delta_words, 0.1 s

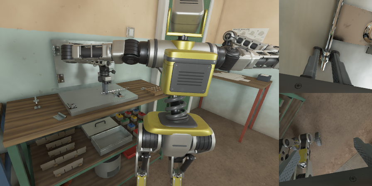R 546 160 904, 0 100 0, 100 0 2, 110. L -230 375 957, 0 100 0, 63 0 -77, 26. Base. Camera 415, 2 36 93, 100 -6 0

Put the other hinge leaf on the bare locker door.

L left 2 up 6 near 4 cw 1 B500500500
